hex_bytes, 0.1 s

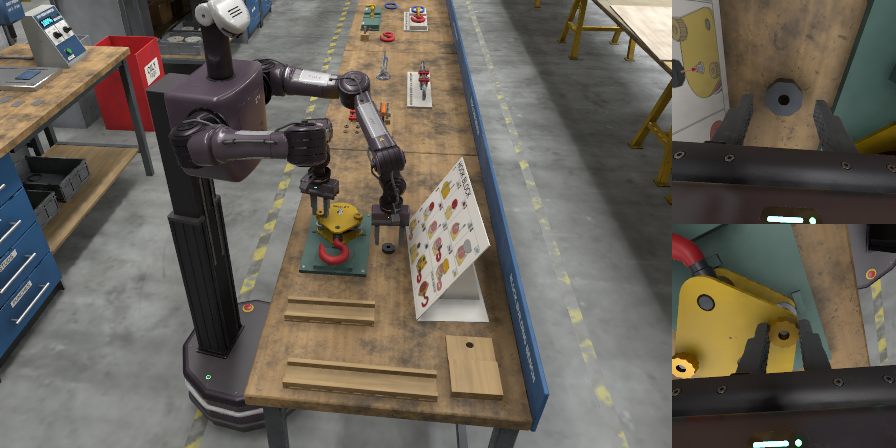R -57 974 1368, 0 100 0, -92 0 39, 28. L 153 1018 1276, 0 100 0, -100 0 4, 60. Base. Camera 1920, -1 60 80, 100 1 0

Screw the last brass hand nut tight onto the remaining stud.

8008008008027FFA1E9B4800800800800800800743800800800
